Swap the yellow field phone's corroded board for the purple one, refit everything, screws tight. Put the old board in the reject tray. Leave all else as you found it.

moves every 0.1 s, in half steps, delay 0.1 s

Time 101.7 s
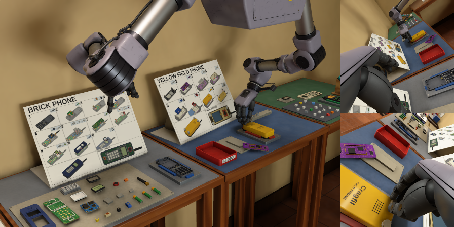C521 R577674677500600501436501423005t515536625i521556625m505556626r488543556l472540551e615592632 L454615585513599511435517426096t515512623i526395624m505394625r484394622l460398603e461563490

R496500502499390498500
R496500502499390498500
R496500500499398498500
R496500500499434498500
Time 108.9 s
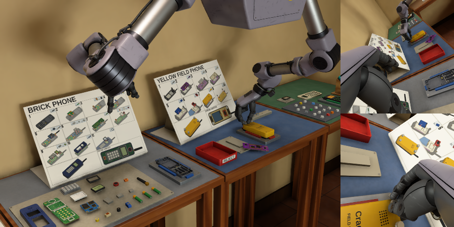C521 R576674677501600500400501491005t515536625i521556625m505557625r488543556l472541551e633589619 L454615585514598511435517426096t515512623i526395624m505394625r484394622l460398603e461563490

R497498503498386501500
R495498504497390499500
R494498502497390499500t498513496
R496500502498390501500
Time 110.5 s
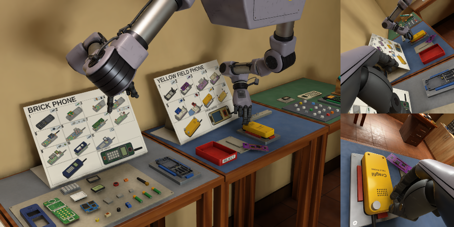C521 R576674677501600500493500400009t513535625i521557625m505560626r488543556l472541551e601594635 L454615585514598511435517426096t515512623i526395624m505394625r484394622l460398603e461563490

R498498501501614502500t500498500i500502500m500502500
R498498501500614504500t500494500i501505500m500505500r500499502l500499501
R498498501502614504500t501495499i501507499m500504499r500499505l501498505
R500498500501616502500m500502499r500499505l501497505
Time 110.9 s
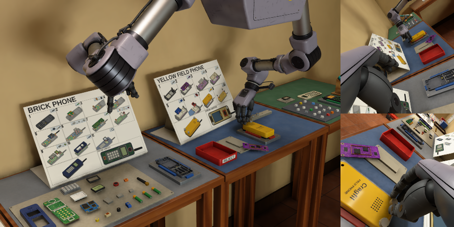C521 R576674677501600500414501449016t513531625i522561625m505563626r488542557l472540551e628590626 L454615585514598511435517426096t515512623i526395624m505394625r484394622l460398603e461563490

R499500498501614502500i500502500r500499506l501498506
R500500500503614501500t501500500i500499501r500499505l500499504
R500500500503606501500r500499504l500500503
R498500501503600501500l500500502
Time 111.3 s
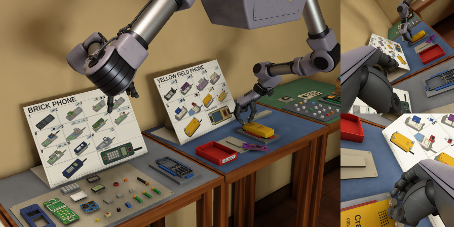C521 R576674677501600498405501531020t515529624i522565625m505564625r489540564l473537558e634589608 L454615585514598511435517426096t515512623i526395624m505394625r484394622l460398603e461563490

R498498501504594500500r500500502
R497498499504588498500r500500501
R497500499502586499500
R496500502504584498500
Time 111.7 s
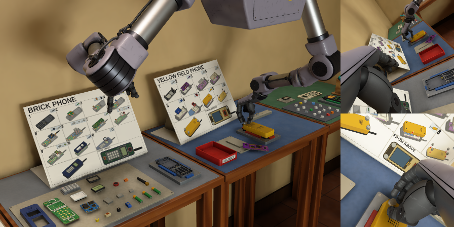C521 R576674677500600498440501580019t515530624i522564626m505564625r489540566l473537559e627591595 L454615585514599511435517426096t515512623i526395624m505394625r484394622l460398603e461563490

R496500502504588498500
R496500502501592497500
R499500503501602497500
R497498503501610497500
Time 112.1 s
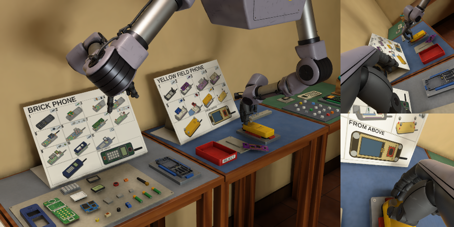C521 R576674677499600499502502600019t515530624i522564626m505564625r489540566l473537559e614594589 L454615585513599511435517426096t515512623i526395624m505394625r484394622l460398603e461563490

R499498503501614497500
R499498503501616497500
R499498503500614496500
R499498503498614496500
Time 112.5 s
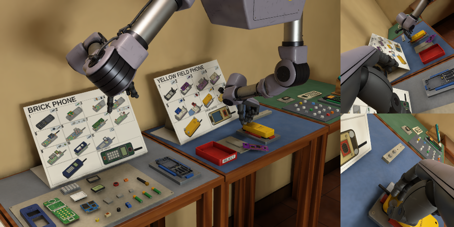C521 R576674678498600500576501565019t515530624i522564626m505564625r489540566l473537559e597597595 L454615585513599511435517426096t515512623i526395624m505394625r484394622l460398603e461563489

R499498503497614499500
R501498502497616499500
R501498502497616497500
R501496502497596497500
